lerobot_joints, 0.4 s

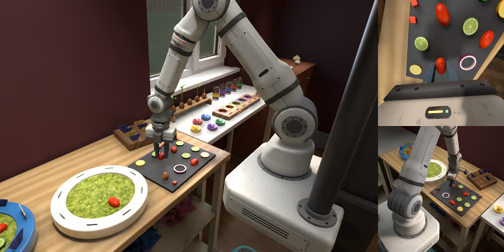R joints -16 37 120 0 23 82, 490 125 861, -1 0 -100, -91 -41 1, 27. Torso joints 545. Base. Camera -101 689 1406, 56 -69 -45, -77 -64 3
{"j1.pos": -16.2, "j2.pos": 37.1, "j3.pos": 120.2, "j4.pos": 0.2, "j5.pos": 23.1, "j6.pos": 81.5, "grip.pos": 25, "t1.pos": 544.6, "forward.pos": 0.0, "left.pos": 0.0, "turn_left.pos": 0.0}

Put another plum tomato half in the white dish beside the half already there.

{"j1.pos": -27.2, "j2.pos": 37.9, "j3.pos": 113.1, "j4.pos": 0.1, "j5.pos": 29.4, "j6.pos": 103.7, "grip.pos": 24, "t1.pos": 544.6, "forward.pos": 0.1, "left.pos": 0.1, "turn_left.pos": 0.0}
